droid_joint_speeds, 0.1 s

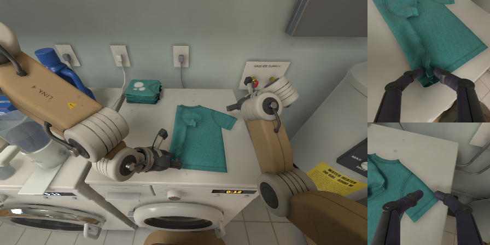R joints 43 -10 -12 88 63 -91 28, 590 -189 73, 62 18 -76, 27 -96 0, 20, tips 0 -19 146, 0 18 146. L joints 109 12 -123 132 -44 -44 -104, 367 53 32, 50 -40 -77, -54 -84 8, 19, tips 0 17 146, 0 -19 147. Torso joints 457. Base. Head 3 46. Camera 106 4 478, 69 4 -72, 5 -100 0

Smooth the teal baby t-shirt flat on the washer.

[0.00, 0.00, 0.00, 0.00, 0.00, 0.00, 0.00, 0.84, 0.000, 0.000, 0.000, 0.000, 0.000, 0.000, -0.03, 0.07, -0.02, 0.01, 0.05, -0.02, -0.10, 0.93, 0.000, -0.012, 0.000, 0.000, 0.024, 0.001, 0.000, 0.000, 0.000, 0.00, 0.00, 0.00]
